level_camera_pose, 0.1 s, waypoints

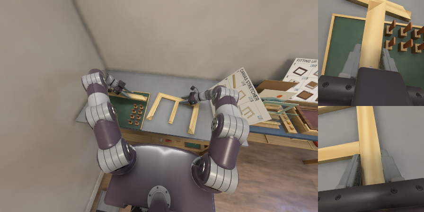R 198 716 539, -72 64 27, 35 0 94, 40. L -225 640 533, 69 71 -16, -21 -1 -98, 40. Base. Camera 740, 0 83 56, 100 0 0
R549679385428564527535500594040 L444660383569571484479499402040 B500500500

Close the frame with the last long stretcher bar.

R550679385428564528536500593029 L469657375570570484479499402030 B501499500
